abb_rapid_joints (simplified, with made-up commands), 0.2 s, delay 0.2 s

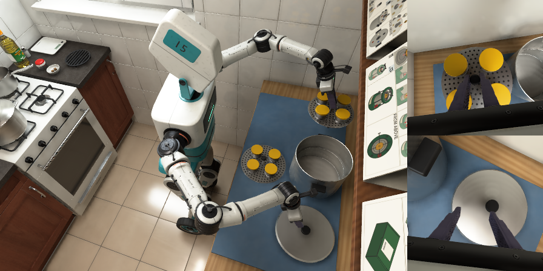R joints 100 50 -109 92 -93 61 -151, 582 -275 91, 32 8 -95, 24 -97 0, 70. L joints 109 32 -96 67 -90 79 -148, 668 222 272, 42 -3 -91, -7 -100 0, 23. Torso joints 391. Base. Camera 394 -747 1273, -22 54 -81, 96 26 -8
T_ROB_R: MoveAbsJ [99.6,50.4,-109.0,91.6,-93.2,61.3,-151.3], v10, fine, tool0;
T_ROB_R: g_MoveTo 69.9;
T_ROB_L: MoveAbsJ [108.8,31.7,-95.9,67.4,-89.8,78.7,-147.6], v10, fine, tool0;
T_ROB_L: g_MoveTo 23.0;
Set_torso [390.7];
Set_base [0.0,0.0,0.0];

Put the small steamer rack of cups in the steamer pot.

T_ROB_R: MoveAbsJ [97.4,48.7,-107.6,80.3,-90.4,60.2,-158.6], v300, fine, tool0;
T_ROB_L: MoveAbsJ [109.2,24.7,-95.4,67.2,-90.5,79.5,-140.9], v200, fine, tool0;
T_ROB_L: g_MoveTo 0.0;
